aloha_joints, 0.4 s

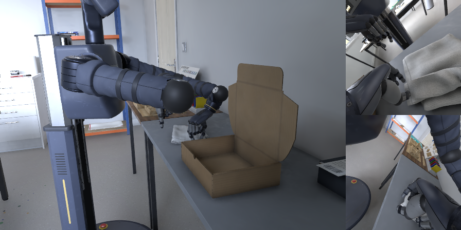R joints 80 22 -93 127 74 -54 7, 282 74 103, 0 0 -100, -17 99 0, 11, tips 15 28 124, 15 65 125, 6 43 75, -10 41 66, -21 39 60. L joints 67 29 -80 85 106 -97 -105, 437 105 25, 0 0 -100, 94 33 0, 14, tips 15 -26 124, 15 -67 125, 6 -44 75, -10 -40 66, -21 -39 60. Torso joints 636. Base. Camera 419 -1044 433, -7 96 -25, 100 7 -4
[1.171, 0.505, -1.394, 1.481, 1.852, -1.690, -1.826, 0.14, 0.015, -0.026, 0.124, 0.015, -0.067, 0.125, 0.006, -0.044, 0.075, -0.010, -0.040, 0.066, -0.021, -0.039, 0.060, 1.390, 0.382, -1.621, 2.220, 1.296, -0.939, 0.121, 0.12, 0.015, 0.028, 0.124, 0.015, 0.065, 0.125, 0.006, 0.043, 0.075, -0.010, 0.041, 0.066, -0.021, 0.039, 0.060, 0.636, 0.000, 0.000, 0.000]

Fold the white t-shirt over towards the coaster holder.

[1.167, 0.504, -1.395, 1.476, 1.848, -1.689, -1.830, 0.14, 0.015, -0.026, 0.124, 0.015, -0.067, 0.125, 0.006, -0.044, 0.075, -0.010, -0.040, 0.067, -0.021, -0.039, 0.059, 1.391, 0.382, -1.621, 2.220, 1.296, -0.939, 0.121, 0.12, 0.015, 0.028, 0.125, 0.015, 0.066, 0.125, 0.006, 0.043, 0.075, -0.010, 0.041, 0.066, -0.022, 0.039, 0.059, 0.636, 0.000, 0.000, 0.000]
